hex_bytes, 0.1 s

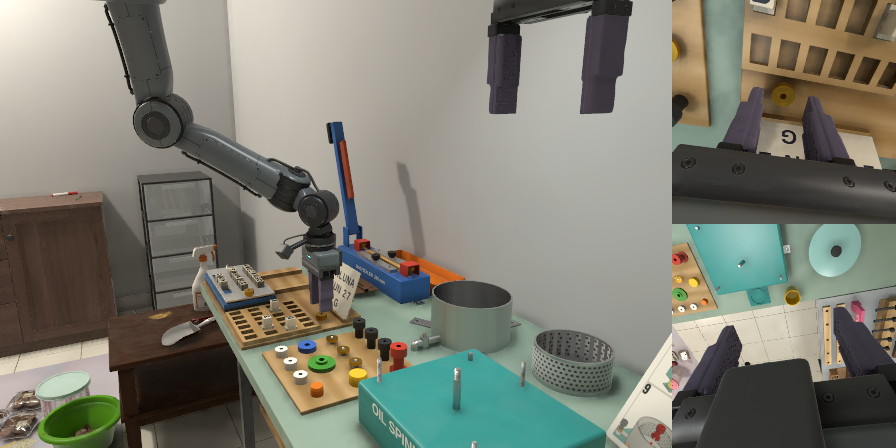R 191 -5 453, 0 100 0, 43 0 -90, 94. L -41 407 985, -1 100 0, -43 0 90, 40. Base. Camera 455, 0 23 97, 100 2 0

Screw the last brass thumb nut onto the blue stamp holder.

8008008008008008000008067FE80680080080092B800800800
